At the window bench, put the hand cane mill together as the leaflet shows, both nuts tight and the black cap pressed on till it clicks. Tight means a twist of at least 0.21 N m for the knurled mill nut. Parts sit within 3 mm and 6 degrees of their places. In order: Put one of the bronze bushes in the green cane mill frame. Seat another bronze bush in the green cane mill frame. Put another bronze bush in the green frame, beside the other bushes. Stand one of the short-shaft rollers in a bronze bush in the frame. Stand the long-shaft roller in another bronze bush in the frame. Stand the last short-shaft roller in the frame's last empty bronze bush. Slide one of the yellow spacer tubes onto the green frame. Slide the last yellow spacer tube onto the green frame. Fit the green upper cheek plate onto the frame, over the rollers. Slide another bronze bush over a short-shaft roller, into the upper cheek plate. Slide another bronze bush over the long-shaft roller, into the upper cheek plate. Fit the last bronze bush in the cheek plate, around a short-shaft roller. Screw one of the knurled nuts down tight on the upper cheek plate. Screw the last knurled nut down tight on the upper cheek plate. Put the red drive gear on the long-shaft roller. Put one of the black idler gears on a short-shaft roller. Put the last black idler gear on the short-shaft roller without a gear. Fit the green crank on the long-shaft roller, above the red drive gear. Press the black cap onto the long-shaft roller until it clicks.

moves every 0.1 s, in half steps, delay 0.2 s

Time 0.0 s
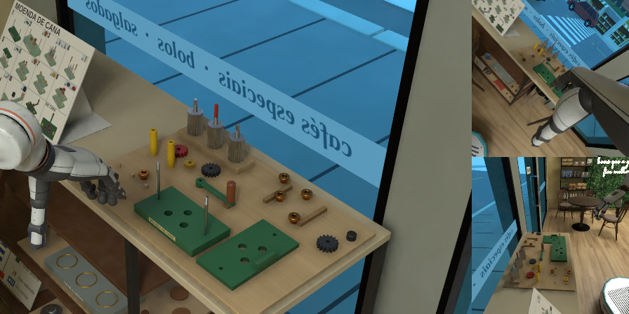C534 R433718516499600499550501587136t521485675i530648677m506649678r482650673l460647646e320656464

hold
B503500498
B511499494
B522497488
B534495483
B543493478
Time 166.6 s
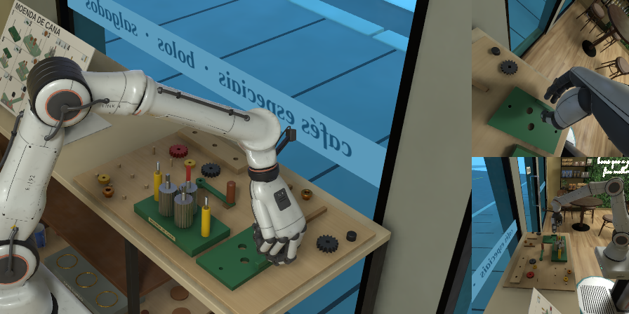C534 R531771562476594524564534432031t522541676i534592678m509593678r486557594l469556584e431661533

hold
hold
R498498499
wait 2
R496516501
R496532501
R498534499
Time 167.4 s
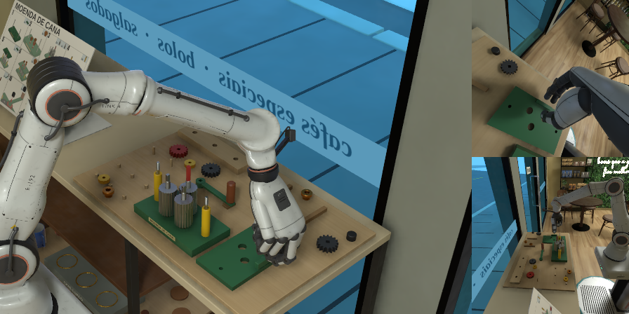C534 R531772563476594524565534432031t522541676i534592678m509593678r486557594l469556584e430661533

R500526500
R498524499
R498522499
R498512499
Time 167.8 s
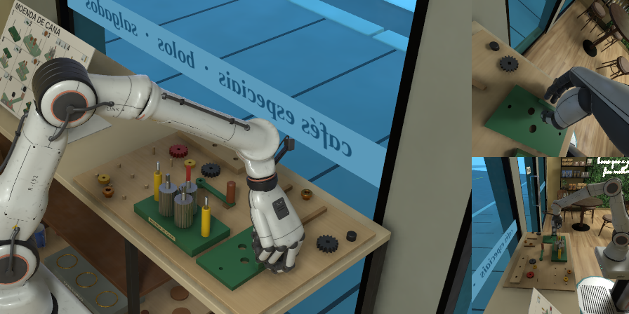C534 R531778563476594524565534432031t522541676i534592678m509593678r486557594l469556584e433662534

hold
R498498499501500498500
hold
hold
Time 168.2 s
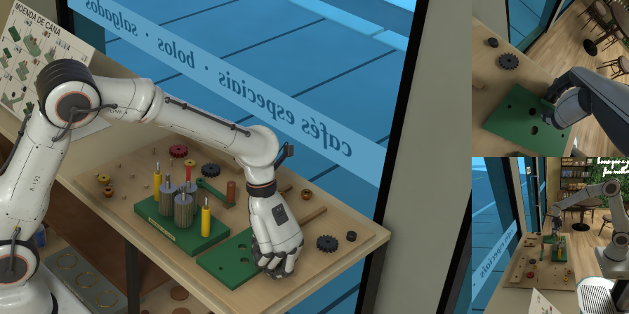C534 R530782563476594524565534432031t522541676i534592678m509593678r486557594l469556584e434663534

Rt500502500i500496499m500498500
R498500499t500504500i500494499m500496500
Rt500504500i500494500m500496500
Rt500504500m500495500
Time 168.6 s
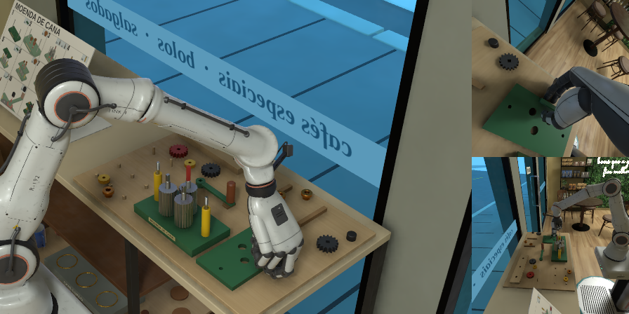C534 R530782563476594524565534432028t522541676i534590678m509592678r486557594l469556584e434662534

Rt500504500i500501500m500495500
Rm500495500
Rt499504500m500501500
Rt499504500
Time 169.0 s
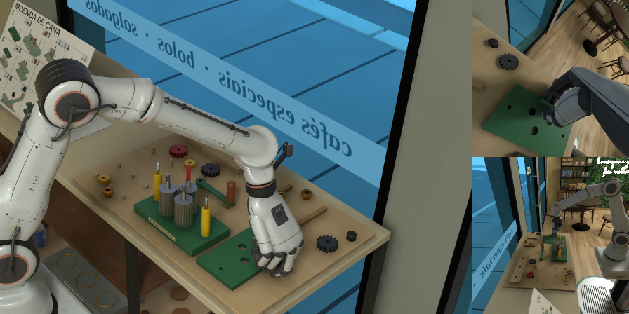C534 R531782563476594524565534432019t522547676i534587678m509587678r486557594l469556584e434663534

hold
Rt500504500
Rt500504500
hold
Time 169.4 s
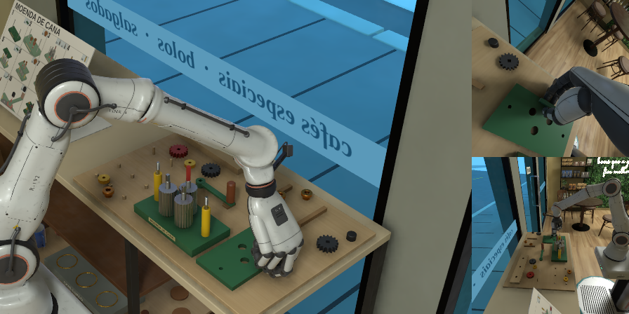C534 R530782563476594524565534432016t521551676i534588678m509588678r486557594l469556584e434663534

Rt500504500
Rt501509497i499495499m500495498r500501498l501500499
Rt502520492i498490497m499489495r500500496l501501496
Rt503528487i497486495m499485493r500500496
Rt503527488m499486494r500500496l501501496
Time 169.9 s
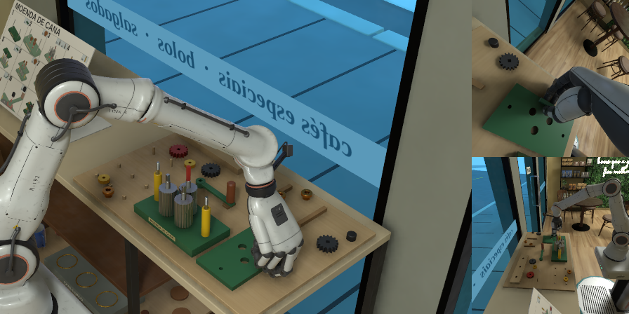C534 R530782563476594524565534432011t521555676i534587678m509587678r486557593l470556584e434663534

R499498498t503527489r500500496l501501497
Ri499489497r500500496l501501497
Rr500501496l500501497
R499494498t503528489r499501496l500501497
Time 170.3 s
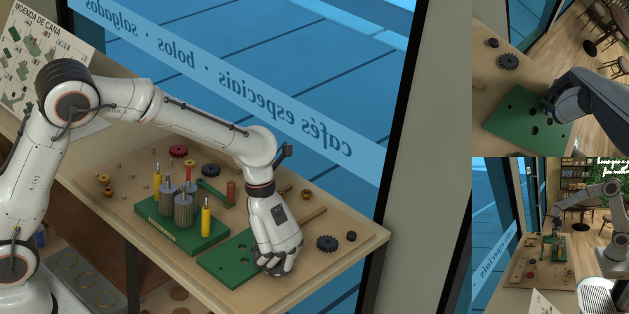C534 R530782563477594524565533432009t521555676i532585677m509586677r486557588l470557579e434663534

R499492498
R499488498m499487495r499501496l500501497
R498486499
R500484500
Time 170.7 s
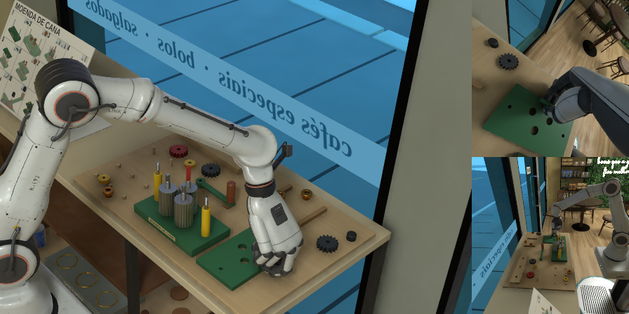C534 R530782563477594523565533431009t521556676i533585677m509586677r486558583l470558575e433662534

R500482500r500502498l500500499
R499474498505500504500
R499460498507500506500
R499458498r500502499
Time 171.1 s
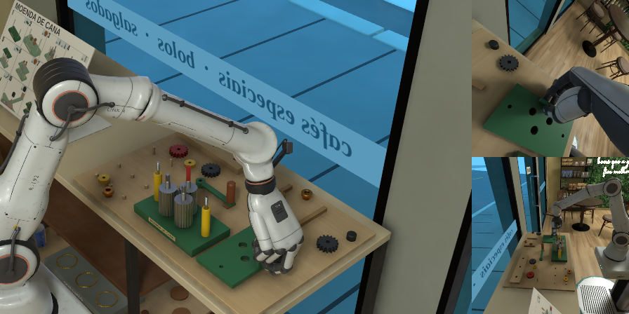C534 R530779563477594523565533431009t521556676i533585677m509586677r486559580l469559573e433662534

R501462498505500504500
R499476498
hold
R498492499
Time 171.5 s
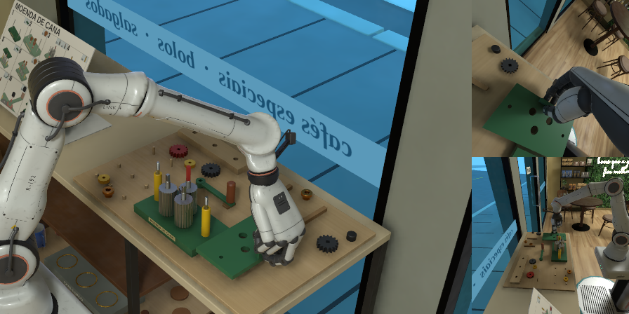C534 R531773563475593526564536432009t521556676i533585677m509586677r486561579l469559573e431661533

hold
R499492498503500503500
R499494498
hold
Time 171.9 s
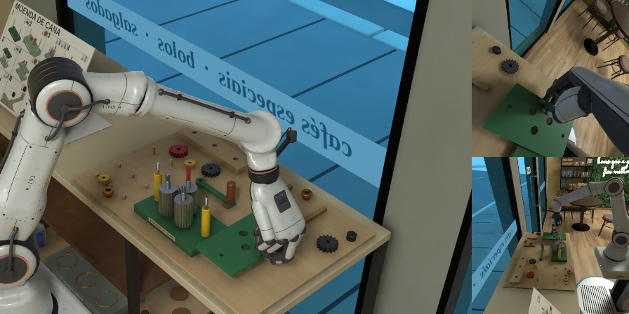C534 R530772563475593526564536432009t521556676i533585677m509586677r486561579l469559573e431661533

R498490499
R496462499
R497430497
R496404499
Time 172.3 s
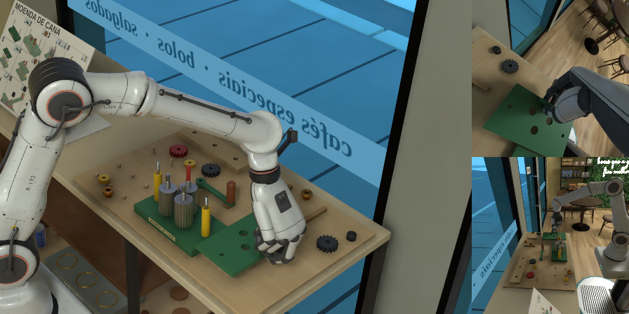C534 R531772563474593527564537432009t521556676i533585677m509586677r486561579l469559573e431661533

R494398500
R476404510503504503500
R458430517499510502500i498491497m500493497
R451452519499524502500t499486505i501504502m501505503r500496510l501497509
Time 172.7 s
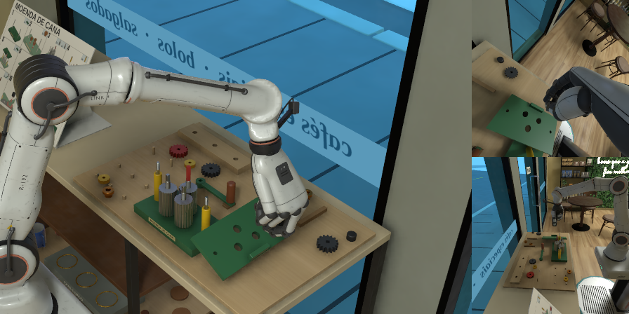C534 R530754563475593527564537432000t522569671i533581676m508579675r486561579l469559573e425659531

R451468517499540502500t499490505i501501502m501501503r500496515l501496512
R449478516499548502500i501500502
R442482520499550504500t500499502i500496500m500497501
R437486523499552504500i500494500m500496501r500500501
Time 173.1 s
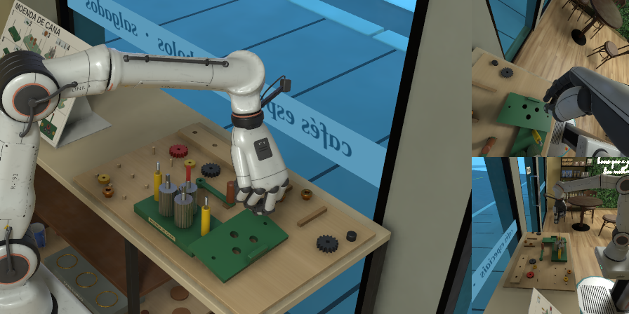C534 R520741567483593532547536419001t521559676i534583678m509581677r486557591l470555582e418657529

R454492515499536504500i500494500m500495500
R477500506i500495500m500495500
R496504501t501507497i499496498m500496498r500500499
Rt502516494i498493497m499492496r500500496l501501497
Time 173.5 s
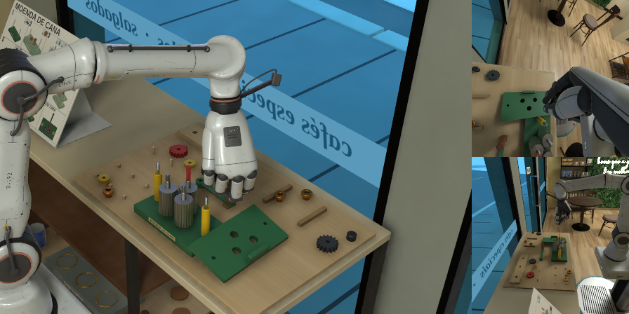C534 R510738572494593535520536409000t521560677i534577678m509576678r486557594l470555584e412656528

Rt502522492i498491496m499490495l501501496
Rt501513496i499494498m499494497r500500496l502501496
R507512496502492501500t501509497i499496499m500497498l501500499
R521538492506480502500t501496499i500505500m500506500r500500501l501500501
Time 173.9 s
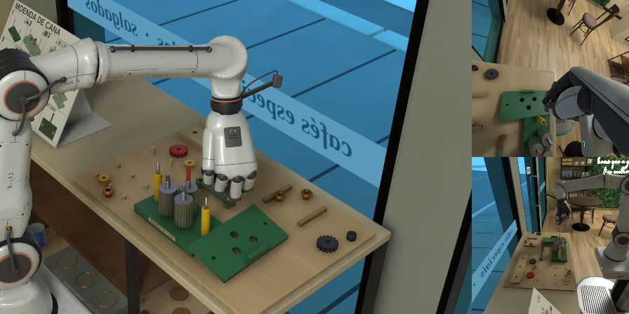C534 R510738572492593535520536409000t522563676i534575677m509574677r486557590l470556581e413656529

R538568486512468503500t501486500i502514501m500513501r500500503l500500503
R551590482515456506500t501483501i501514501m499513501
R556596481515452506500t499481502i500513501m500513501r500500503l500500503
R556598481515452506500t499489501i499506500m500507500
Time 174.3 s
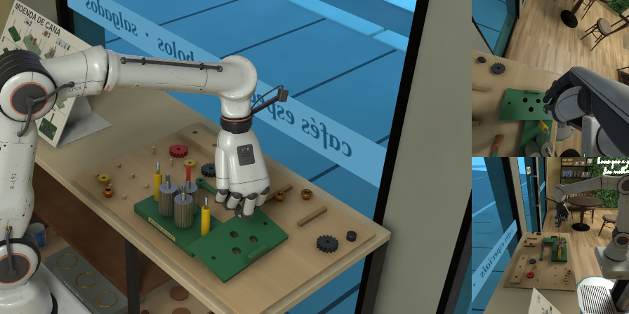C534 R516749570483591538535542416007t522555676i535584678m509583678r486557591l470556582e416657529

R546580485512460503500
R533554489508474502500
R518530495504486499500
R509520497502492499500
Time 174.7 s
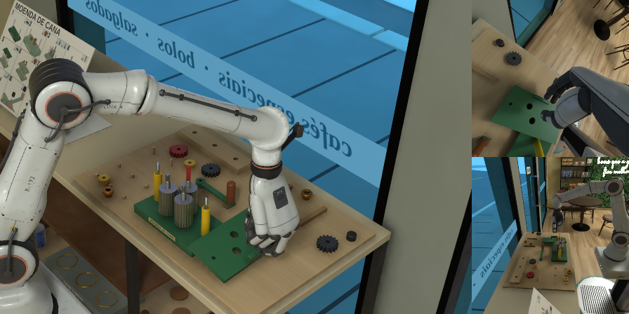C534 R526768567463585537557552436030t522541677i534592678m509592678r486557594l470556585e431661531

R505512497502494499500
R502506499
R501500498
hold
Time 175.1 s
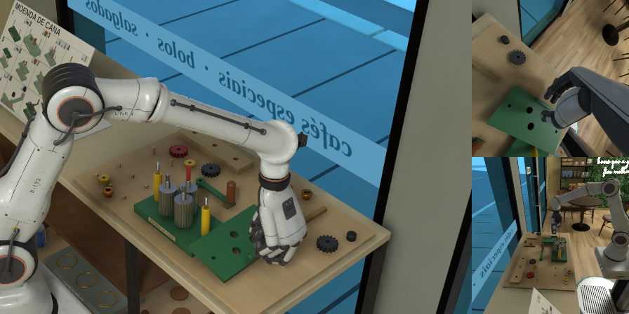C534 R528772566460584537560554442030t522541677i534592678m509593678r486557594l470556585e436663532

R498498499
hold
hold
R496514501t500503499i500498499m500499499
R495530503499500498500t500507499i499496499m500497499r500500499l500500499
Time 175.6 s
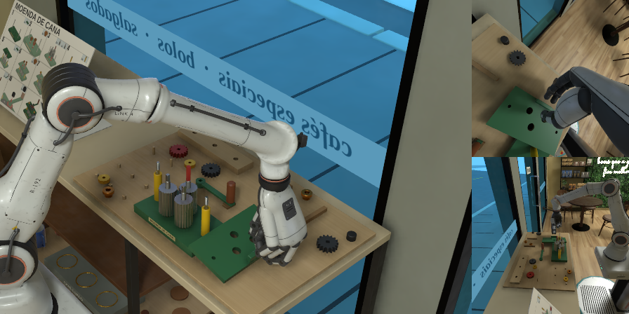C534 R528772566460584537560554441030t522541677i534592678m509593678r486557594l470556585e436663532

R494534505t500502500i500499500m500499500r499500500l500499500
R494524505t500506499i499497500m500498500r500500499l500500499
R493520502t501510498i499495499m500495499r500500496l500500496
R493520502t500498500i500499500m500499500r500500501l500500501
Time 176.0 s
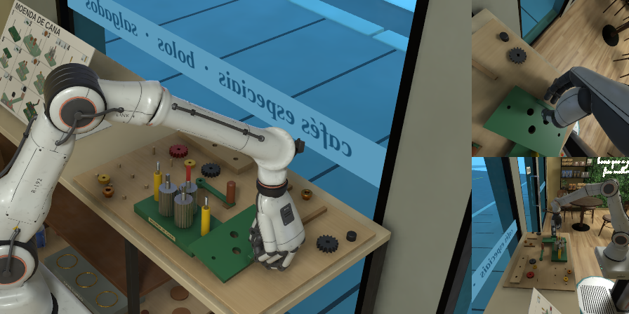C534 R527777567461585536561553441023t522546676i533590678m509590677r486557593l470556584e437664532

R495512503l500500502
Rt499492502m500502501r500500503
Rt499497501
hold
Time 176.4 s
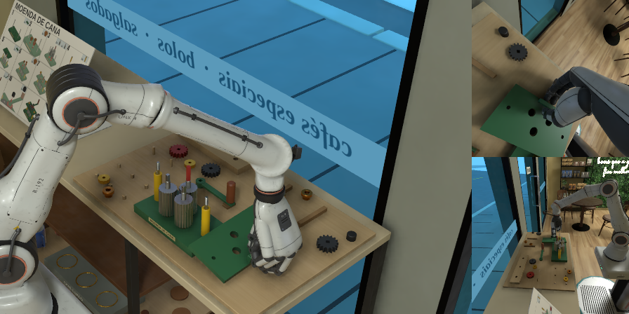C534 R527782567461585536561553441021t522546676i533588678m509589677r486557593l470555584e438664533

Rt500504500i500498500m500497500
R498502499t500507500i500496500m500495500
R498504499i500495500m500495500
Rt500506500i500495500m500495500
R498500499t500505500i500495500m500495500
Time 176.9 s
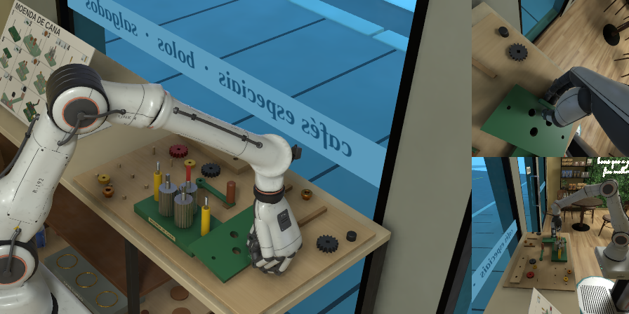C534 R527782568461585536561553441019t521546677i534587678m509587678r486557594l470556585e438664533

Rt500502500i500501500m500501500
Rt501511496i499495498m500495497r500500498l501500498
Rt502523491i498490496m499490495r500500496l501500496
Rt503530487i497485494m499485493r500500496
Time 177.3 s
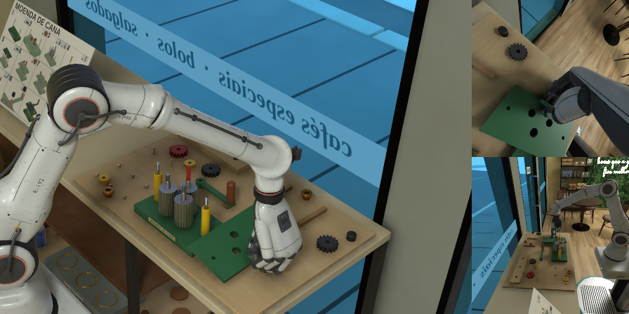C534 R527782567461585536561553441012t521550678i534583678m509583678r486557594l470556585e438664533

R498500499t503529488r500500496l501501496
Rr500500496l501501496
Rr500500496
Rt503529488r500501496l500501497
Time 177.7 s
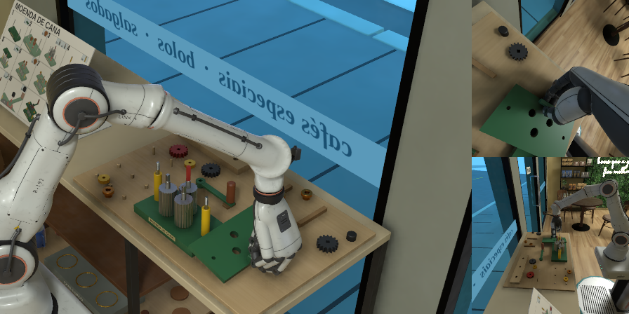C534 R527783568462585536561553441008t521552676i533582677m508582677r486557590l470556581e438664533

Rr500501496l500501497
hold
Rr499501496l500501497
hold
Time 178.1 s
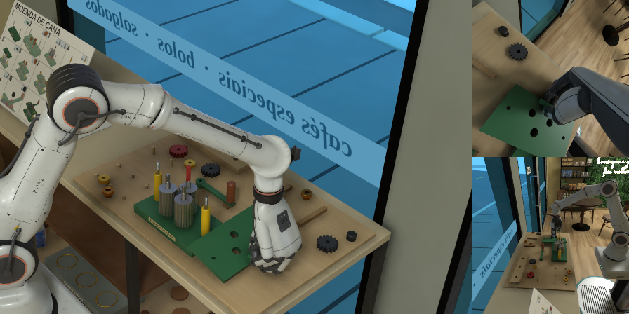C534 R527783568462585536561552441008t521552676i533582677m508582677r487557584l470558576e438664533

R498498499
R499496498r500502499l500501498
R499492498501500502500
R499488498
